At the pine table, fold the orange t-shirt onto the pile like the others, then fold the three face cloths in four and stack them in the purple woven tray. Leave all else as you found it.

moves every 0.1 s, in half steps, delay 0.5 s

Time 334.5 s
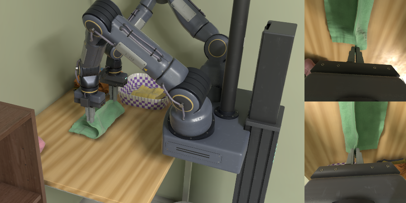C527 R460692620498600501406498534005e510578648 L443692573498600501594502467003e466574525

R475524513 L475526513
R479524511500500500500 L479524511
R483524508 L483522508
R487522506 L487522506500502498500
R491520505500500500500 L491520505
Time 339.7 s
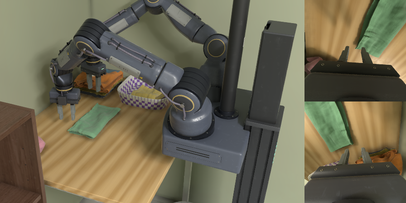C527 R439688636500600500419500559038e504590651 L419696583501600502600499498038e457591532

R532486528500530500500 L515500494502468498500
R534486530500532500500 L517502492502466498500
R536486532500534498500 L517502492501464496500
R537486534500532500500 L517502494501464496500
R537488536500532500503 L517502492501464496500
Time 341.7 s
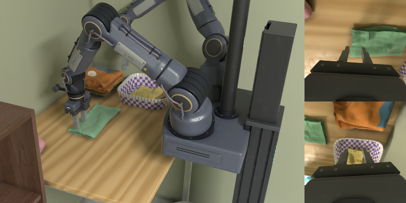C527 R471674668500600500517500599044e532567658 L434698576504599511538488592038e464579533

L500516500500498500503
L500532500
L500540502
L500534502
L500520500
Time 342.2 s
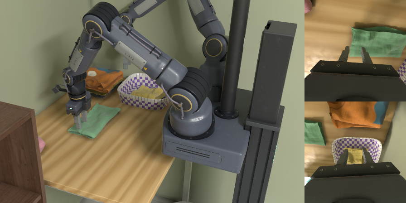C527 R473674670500600500520500598044e533566658 L435698576504599511534488593038e465578533

hold
hold
hold
hold
L502500500
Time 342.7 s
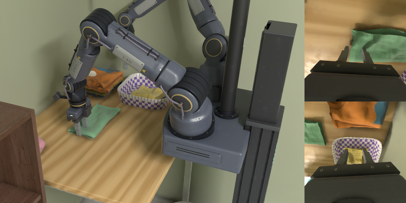C527 R473674670500600500520500598044e533566658 L434706577504599511533488594041e462584536

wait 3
L502500498
L502504498
L502508498
hold
hold
L500500500
L502502500
L502502498
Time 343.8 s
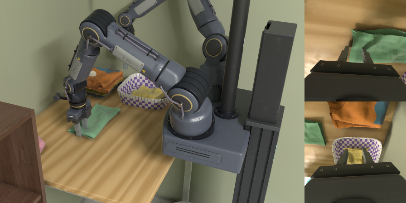C527 R473674670500600500520500598044e533566658 L434707577504599511533488594041e461585536

hold
hold
hold
L502500500502500500495
L502502502
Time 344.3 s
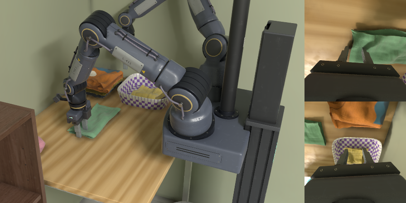C527 R473674670500600500520500598044e533566658 L434708577504599511533488594041e461586536

L502502504500500500490
L503500506
L504502503500500500495
L504502503
L504502503500500500495
L505504505
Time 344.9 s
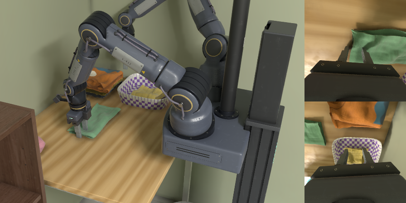C527 R473674670500600500520500598044e533566658 L434709577504599512533487594036e461586536

L505504505500500500494
L505504505
L504504503498500500492
L505504507500500500492
L504504503500500500495
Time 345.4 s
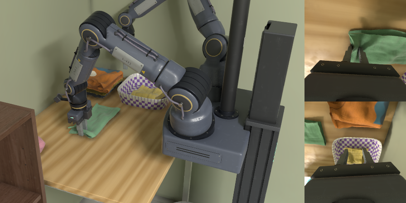C527 R473674670500600500520500598044e533566658 L435709578504599512533487594022e461586537

L504504501500500500495
L504504499500500500495
L504504499500500500495
hold
hold
